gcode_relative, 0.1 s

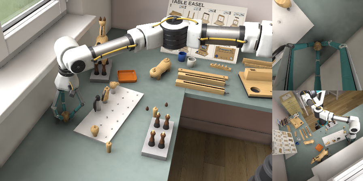R 811 -24 773, 12 3 -99, 98 14 12, 25, tips 0 -18 198, 17 10 198, -16 10 198. Base. Camera 366 727 1535, 17 -78 -60, -97 -25 5

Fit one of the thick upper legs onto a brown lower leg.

G91 G1 X-3.6 Y0.0 Z5.2 A0.0 B0.0 C0.0 S10.0
